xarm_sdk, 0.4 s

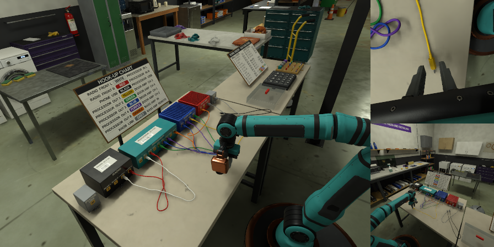R 440 -36 43, 0 -1 -100, -98 18 0, 28. Base. Camera 362 739 815, 27 -78 -57, -96 -29 -5
arm.set_servo_cartesian([439.8, -35.9, 42.6, -179.9, -0.3, -100.2])
arm.set_gripper_position(216)
base.move(0.0, 0.0, 0.0)

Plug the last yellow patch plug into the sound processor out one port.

arm.set_servo_cartesian([441.0, -36.3, 29.1, -179.9, -0.3, -100.7])
base.move(0.2, -0.1, 0.0)
